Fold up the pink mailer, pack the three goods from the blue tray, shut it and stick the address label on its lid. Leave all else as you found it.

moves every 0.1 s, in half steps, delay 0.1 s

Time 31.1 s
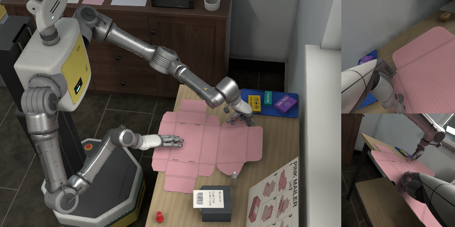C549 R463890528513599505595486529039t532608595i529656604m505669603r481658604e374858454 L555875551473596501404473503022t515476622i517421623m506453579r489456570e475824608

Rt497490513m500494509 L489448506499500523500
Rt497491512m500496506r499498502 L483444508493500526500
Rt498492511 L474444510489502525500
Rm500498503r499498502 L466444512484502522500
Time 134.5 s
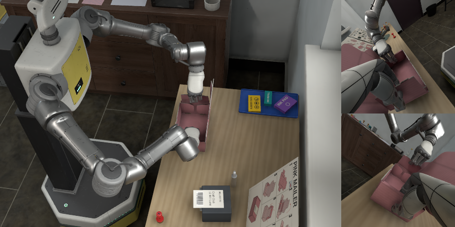C549 R500872524504597524517475595005t516534634i519554634m506555633r489547561e431798438 L506853570503599514507486599000t516470621i522455619m507451568r489453560e466829657

Rt503537483 Lt502477493
Rt503537483i500485492 Lt502477493
Rt503537484i496487494 Lt502477493
Rt503537484 Lt502477493
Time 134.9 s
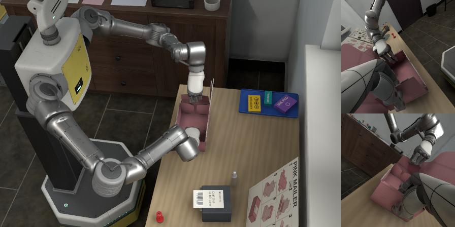C549 R500872524504597524518475595004t516534634i523554634m506555633r489547561e431798438 L506853570503599514507486599001t516470621i522455619m507451568r489453560e466829657

Rt503537484i498485493 Lt502477493i504517485
R498500500t503537484i495487493m499489493 Lt502477493
R496508501498502502500t503537483i495487493 Lt502477493
R496516501t503537484i497486493 Lt502477493
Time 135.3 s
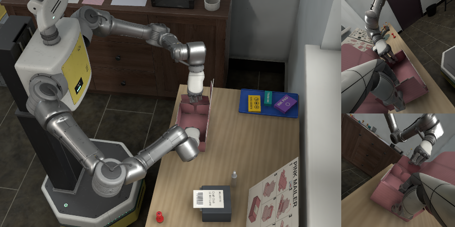C549 R500873524504597524518476595004t516534634i522554634m502555633r489547560e431798438 L506853570503599514507486599000t516470621i522455619m507451568r489453560e466829657

R496522501497502503500t503537484i499485493 Lt502477493
R494528499497502503500t502537484i496487494 Lt502477493
R494534499497502505500t505538483i495488494m504490494 Lt502477493
R494538499t505537483 Lt502477493
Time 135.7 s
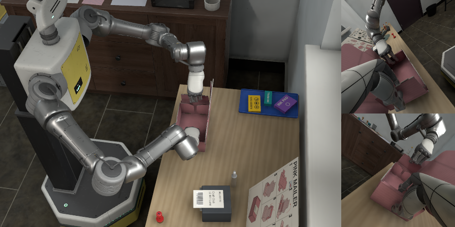C549 R500873524505598521519478596004t516534634i527553634m504555633r489547560e432797438 L506853570503599513507486599000t516470622i522455619m507451568r489453560e466829657

R492542500499502506500t505537483i494488494 Lt502477493
R492546500499500506500t505537483 Lt502477493
R492546500500500508500t505537484 Lt502477493
R492542502t505537483i496487493 Lt502477493i504517484
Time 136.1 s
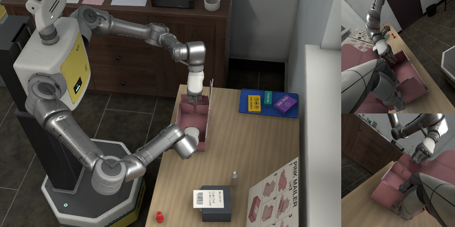C549 R500873524506598519519480596004t516534634i524554634m509555632r489547559e433797439 L506853570503599513507486599000t516470622i522455619m507451568r489453560e466829657

R492532502498500511500t504537484e508510510 Lt502477493
R492522502496500509500t504537484e510498508 Lt502477493
R494512501496500509500t504537483i501486493e510494508 Lt502477493
R494504501497502507500t504537483 Lt502477493
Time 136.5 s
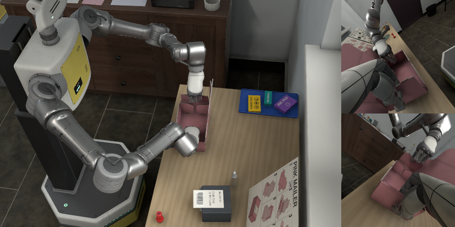C549 R500873524504599516519484597004t516534634i520554634m508555632r489547559e434794439 L506853570503599514507486599001t516470621i522455619m507451568r489453560e466829657

Rt504537483 L498506500t502477493
R494504501t504537483 Lt502477494
R494504501501500504500t504537483 Lt502477494
Rt504537483 Lt502477494
Rt504537483 Lt501485496i503512490
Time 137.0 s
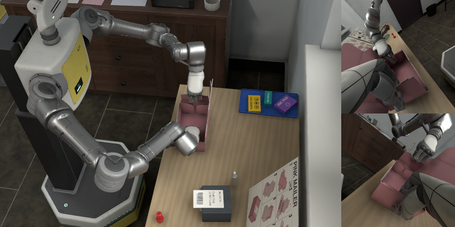C549 R500873524503599515520485597004t516534634i520554634m508555632r489547559e435793439 L506853570503599514507486599001t516470622i522455619m507451568r489453560e466829658

Rt504537483 Lt500496499i500503498
Rt504537483 Lt500501500i500500501
Rt504537483 Li500499500
Rt504537483 Lt500501500
Rt504537483 Li500500499
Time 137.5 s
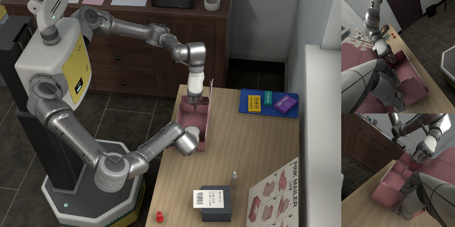C549 R500873524503599515520485597004t516534634i520554634m508555632r489547559e435793439 L506854570502599513508487599004t516472622i522453620m507451568r489453560e466829658

Rt504537483 Lt500503500i500497501
Rt504537483 Lt499507500i498487503m500501504r500502504
Rt504537484 Lt498511501i496479503m500501506r500503507
Rt504537484 Lt497516505i496476502m500500506r500503507
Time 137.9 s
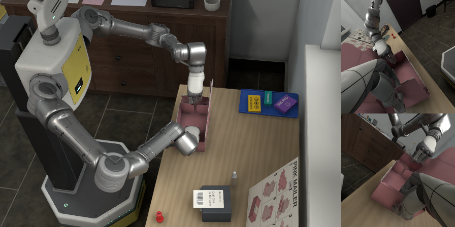C549 R500873524503599515520485597004t516534634i520554634m508555632r489547559e435793439 L506854570502599512508487599013t515478622i521445622m507452570r489454562e466829658

Rt504537484 Lt496519508i497479501m499500507r500501506
Rt504537484 Lt496517508i498484502m499500506r500500504
Rt504537483 Lt498511504i499487505r500500503
Rt504537483 Lt498514500i500489508m500500502
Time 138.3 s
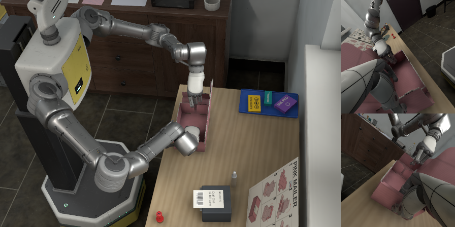C549 R500873524503599515520485597004t516534634i520554634m508555633r489547559e435793439 L506854570502599512508487599048t511500631i517419624m506453578r489456570e466829658

Rt504537483 Lt498513498i500490509
Rt504537484 Lt499506501r500500501
Rt504537484 Lt501496503i500494504
Rt504537483 Lt501492504m500500501
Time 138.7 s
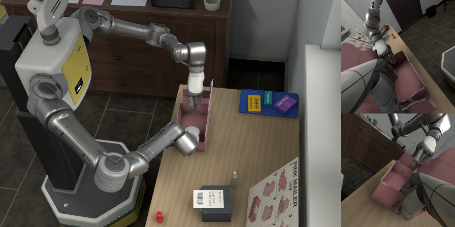C549 R500873524503599515520485597004t516534634i519554634m508555633r489547559e435793439 L506854570502599512508487599066t509512631i516407634m507453580r489456571e466829658

Rt504537483
Rt504537483 Lt501496501
Rt504537484
Rt504537484 Lt501498501
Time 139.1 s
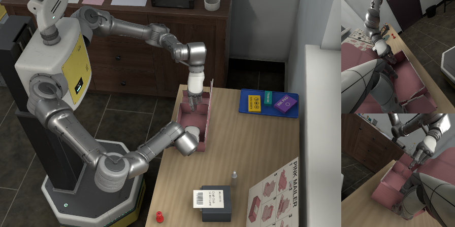C549 R500873524503599515520485597004t516534634i519554634m508555633r489547559e435793439 L506854570502599513508487599061t510505634i516403636m507453580r489456571e466829658

Rt504537483
Rt504537483
Rt504537483 Lt500498500
Rt504536484
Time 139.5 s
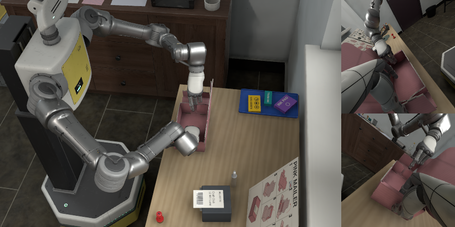C549 R500873524503599515520485597004t516534634i519554634m508555633r489547559e435793439 L506854570502599513508487599060t510504634i516403636m507453580r489456571e466829658

Rt504536484
Rt504537484
Rt504537483 Lt500500499
Rt504537483
Rt504536483 Lt500501500
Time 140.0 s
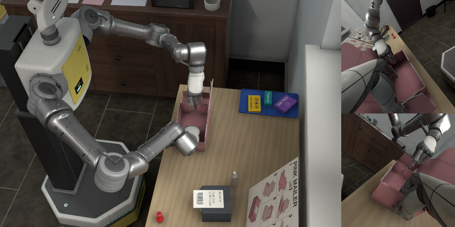C549 R500873524503599515520485597004t516534634i519554634m508555633r489547559e435793439 L506854570502599512508487599059t510503634i516403636m507453580r489456571e466829658

Rt504536484
Rt504536484
Rt504536484
Rt504536484
Rt504536484
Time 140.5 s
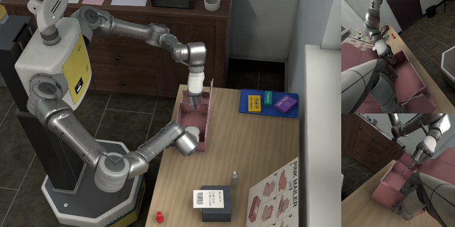C549 R500873524503599515520485597004t516534634i519554634m508555633r489547559e435793439 L506854570502599513508487599061t510505634i516403636m507453580r489456571e466829658

Rt504536484
Rt504536484
Rt504536484
Rt504536484
Rt504536484
Rt504536484
Rt504536484
Rt504536484
Rt504536484
Rt504536484
Rt504536484
Rt504536484
Rt504536484
Rt504536484
Rt504536484
Rt504536484
Rt504536484 L498492500
Rt504536484 L498476498
Rt504536484 L498458500
Rt504536484 L498446502
Rt504536484 L501448516494500499500
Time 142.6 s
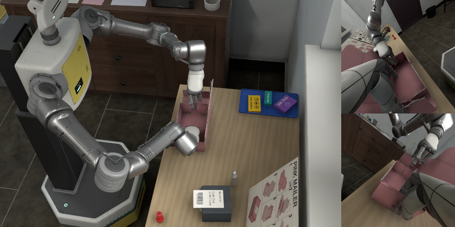C549 R500873524503599515520485597004t516534634i519554634m508555633r489547559e435793439 L506848570502599512508487599060t510505634i516403636m507453580r489456571e468826658

Rt504536484 L508462545480502502500
Rt504536484 L514480575470502503500t500499500e457516565
Rt504536484 L516492591464502504500t501498500e442526570
Rt504536484 L516500591464502504500
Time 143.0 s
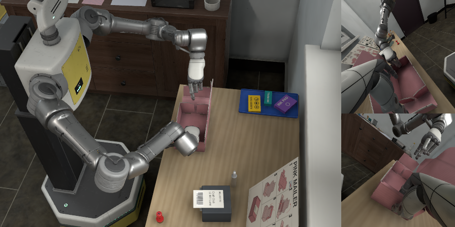C549 R500873524503599515520484597004t516534634i519554634m508555633r489547559e435793439 L507842578502600500509499600060t510504634i516403636m507453580r489456572e464826666

Rt504536484 L515502589464502504500t501497500
Rt504536484 L515508589466502505500
Rt504536484 L516520591470502504500t501497500
Rt504536484 L515538589476502503500
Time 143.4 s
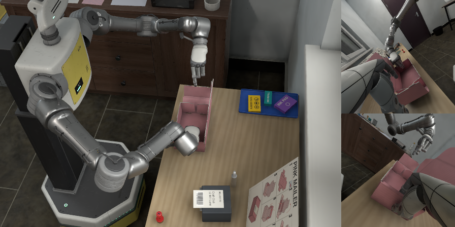C549 R500873524503599515520485597004t516534634i519554634m508555633r489547559e435793439 L511842596499597475510525596057t510501634i516403636m507453580r489456572e451831679

Rt504536484 L512556581484500501500t501497500
Rt504536484 L509570576492500502500
Rt504536484 L506574572496500501500t501497500
Rt504536484 L506564562496500501500
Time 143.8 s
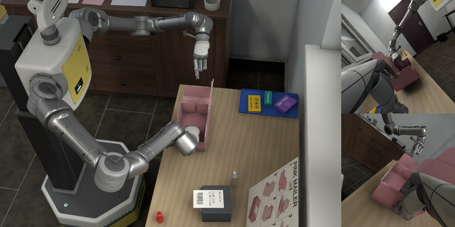C549 R500873524503599515520485597004t516534634i519554634m508555633r489547559e435793439 L514855615497592461510539591053t511497634i516403636m507453580r489456572e440836684

Rt504536484 L501536534t501498500
Rt504536484 L500510510
Rt504536484 L498500498
Rt503536484
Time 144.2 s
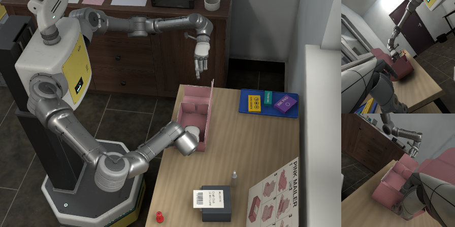C549 R500873524503599515520485597004t516534634i519554634m508555632r489547559e435793439 L515862621497591459510541591051t511495634i516403636m507453580r489456572e439836685

Rt503536484
Rt503536484
Rt503536484 L500496498
Rt503536484 L499496496
Rt503536484
